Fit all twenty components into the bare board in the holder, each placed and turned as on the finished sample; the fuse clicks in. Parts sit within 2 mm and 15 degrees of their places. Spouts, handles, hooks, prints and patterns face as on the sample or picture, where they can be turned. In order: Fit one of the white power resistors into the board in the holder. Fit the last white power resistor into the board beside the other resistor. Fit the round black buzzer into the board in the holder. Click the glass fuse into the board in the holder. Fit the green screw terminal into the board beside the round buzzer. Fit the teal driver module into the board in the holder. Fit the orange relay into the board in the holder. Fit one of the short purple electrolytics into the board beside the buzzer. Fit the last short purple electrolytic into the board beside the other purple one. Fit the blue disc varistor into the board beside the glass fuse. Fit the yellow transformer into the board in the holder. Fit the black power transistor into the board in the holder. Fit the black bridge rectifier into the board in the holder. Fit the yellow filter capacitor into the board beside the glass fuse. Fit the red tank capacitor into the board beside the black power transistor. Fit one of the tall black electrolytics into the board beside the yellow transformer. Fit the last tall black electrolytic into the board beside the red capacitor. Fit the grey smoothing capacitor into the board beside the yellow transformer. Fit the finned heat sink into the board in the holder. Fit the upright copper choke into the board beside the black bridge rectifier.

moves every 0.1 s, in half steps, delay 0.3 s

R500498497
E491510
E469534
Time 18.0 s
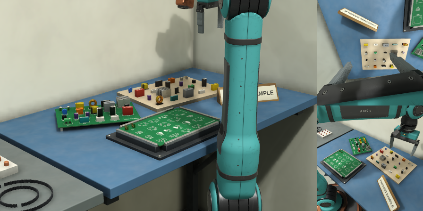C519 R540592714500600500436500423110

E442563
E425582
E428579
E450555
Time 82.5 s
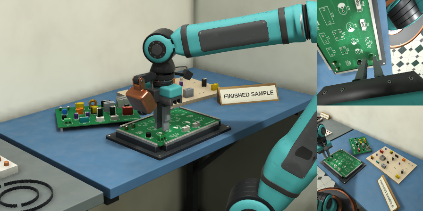C519 R496636594500600499570500429016

R515498623503504500500
R516500631503506500500
R515498638501506499500
R517500647501506499500
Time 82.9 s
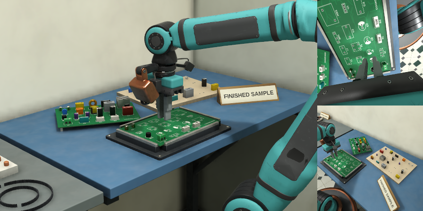C519 R498635612500600499569500428016

R519500652501506499500
R520500655
R520500656503506500500
R520502657503506500500
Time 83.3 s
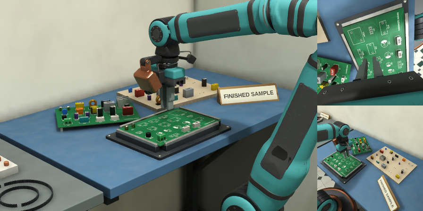C519 R501635636499600499566500425016

R519504656504506498500
R518510650503506497500
R518516639
R515520612501504498500
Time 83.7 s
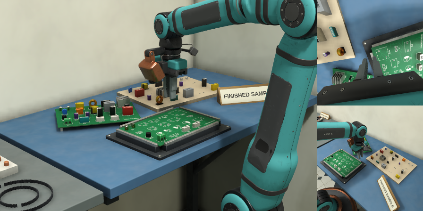C519 R504635662499600499564500423016

R511520583
R506514548
hold
R501500506
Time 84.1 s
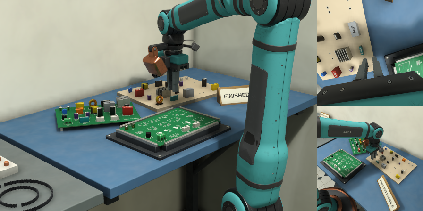C519 R506638685500600499562499421016

hold
hold
hold
R501510498
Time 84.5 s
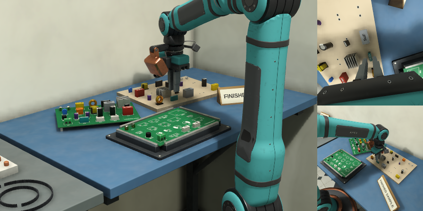C519 R507640689500600500561500421016

R501522498502502501500
R501528498
R500528497
R500524497500500500500
R500518497
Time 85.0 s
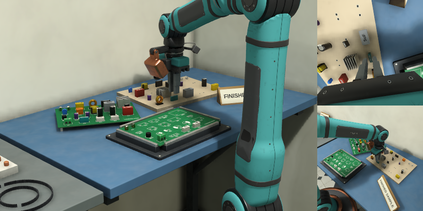C519 R507643690500600500561500421016

R501512498
R501508498
hold
hold
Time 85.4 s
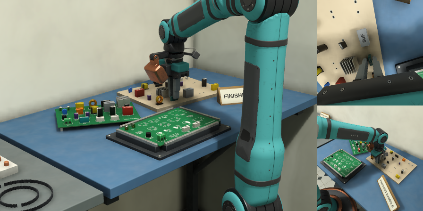C519 R507647689500600500561500421016

hold
R501498498500500500491
hold
hold
hold
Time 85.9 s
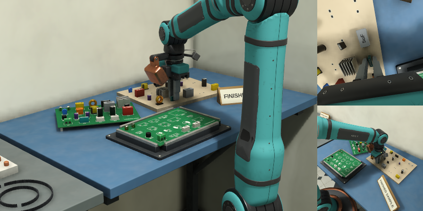C519 R507647689500600500561500421016

R500498497500500500497
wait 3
R501498498
hold
R501496498
R501490498
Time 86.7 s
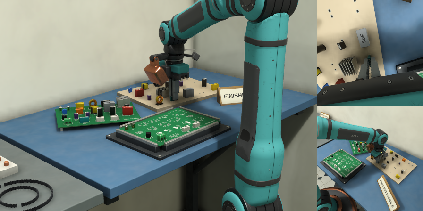C519 R507647689500600500561500421007

R501478498
R501458498
R500442490
R499434474
R500440444500498500500
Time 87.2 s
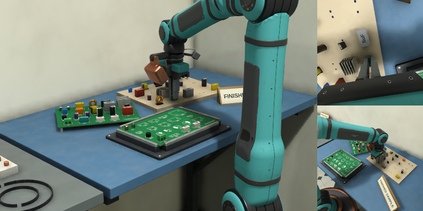C519 R507646689500600500561500421007

R498454410500496500500
R497470379500494500500
R498484354500494500500
R496492341500494500500
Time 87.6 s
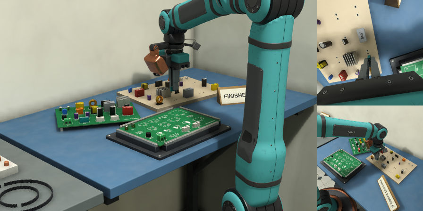C519 R507637686500600500561500421007

R497498335500494500500
R499500335499492502500
R497500336499492502500
R498500337499492502500
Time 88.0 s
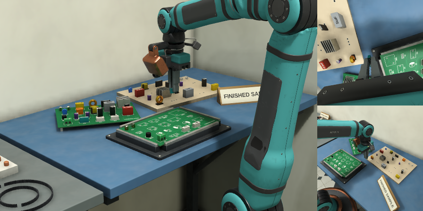C519 R506633659500600501564500423007

R499502344497494500500
R498504353497494500500
R499506366497494500500
R497510374499494501500
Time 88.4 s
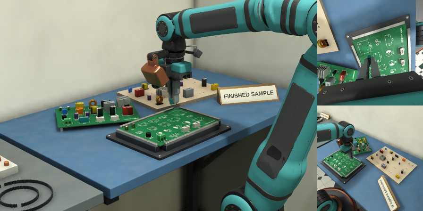C519 R505633632500600501567501426007

R497514393
R497516414499496501500
R499512443
R498508470
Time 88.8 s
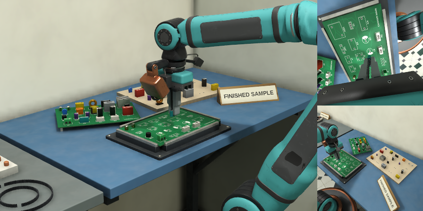C519 R505634609500600501570500428007

hold
hold
R499498499
hold
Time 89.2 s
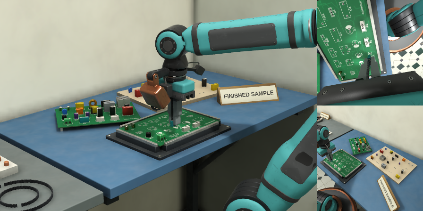C519 R505636599500600501571501429007

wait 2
R500510500
R500522500
R500528500
R500526500
